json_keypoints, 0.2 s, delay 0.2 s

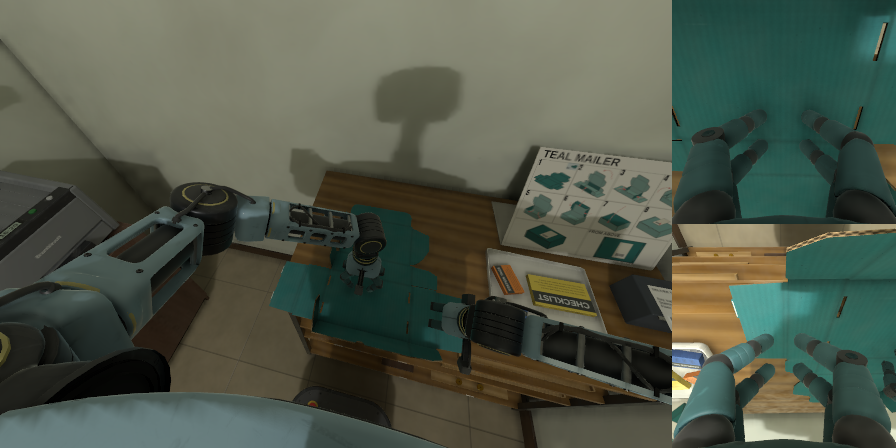R 369 -199 931, 35 1 -94, 0 100 1, 20, tips 18 -18 131, 19 18 131, -19 18 131, -19 -18 131. L 437 17 892, 0 -2 -100, 0 100 -2, 34, tips 18 25 131, 19 -25 131, -19 -26 131, -19 26 131. Base. Camera 125 14 1545, 59 14 -79, 23 -97 0
{"right": {"points": [326.8, -200.1, 1043.3, 368.7, -219.0, 930.7, 368.7, -179.2, 931.1], "thumb": [18.4, -17.9, 131.1], "index": [18.6, 18.1, 131.0], "middle": [-18.6, 17.6, 131.2], "ring": [-18.6, -17.9, 130.6]}, "left": {"points": [437.5, 19.1, 1011.7, 436.8, 44.4, 891.3, 436.9, -10.1, 892.2], "thumb": [18.1, 25.4, 131.3], "index": [18.6, -25.3, 131.0], "middle": [-18.6, -25.6, 130.7], "ring": [-18.6, 25.6, 131.0]}, "base": [0.0, 0.0, 0.000]}

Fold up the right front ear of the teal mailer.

{"right": {"points": [326.9, -198.7, 1043.3, 368.3, -217.9, 930.6, 368.4, -178.1, 930.8], "thumb": [18.4, -17.6, 131.3], "index": [18.6, 18.4, 131.1], "middle": [-18.6, 18.0, 131.0], "ring": [-18.6, -18.3, 130.7]}, "left": {"points": [436.3, 18.2, 988.4, 435.7, 44.7, 868.2, 435.5, -9.9, 868.6], "index": [18.6, -25.2, 130.9], "ring": [-18.6, 25.9, 131.0]}}
